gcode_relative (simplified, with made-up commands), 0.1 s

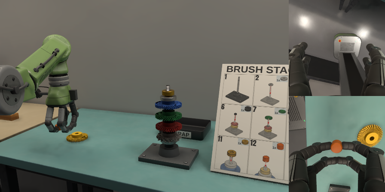R 543 -205 66, -1 0 -100, 100 -9 -1, 14, tips 18 -15 130, 18 15 129, -18 5 129, -18 -5 129. L 345 178 166, 0 0 -100, 0 -100 0, 126, tips 18 74 147, 18 -74 147, -18 -74 147, -18 74 147. Base. Camera -233 -551 360, 97 11 -23, 11 -99 -4

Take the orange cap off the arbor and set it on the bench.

T1 G91 G1 X1.6 Y14.4 Z-11.3 A0.1 B-0.1 C1.1 S0.0
T2 G91 G1 X0.1 Y0.4 Z-0.1
